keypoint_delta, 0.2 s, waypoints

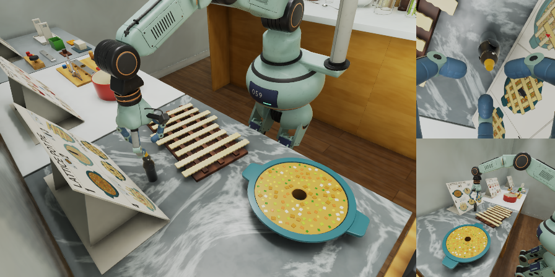R -210 468 544, 0 100 1, -82 1 -57, 44, tips 0 -30 132, 26 15 132, -26 15 132. Base. Camera 597, -5 64 77, 100 7 0

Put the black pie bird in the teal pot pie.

R497539498503499503496499497t500500500i500500500m500500500 B500500500
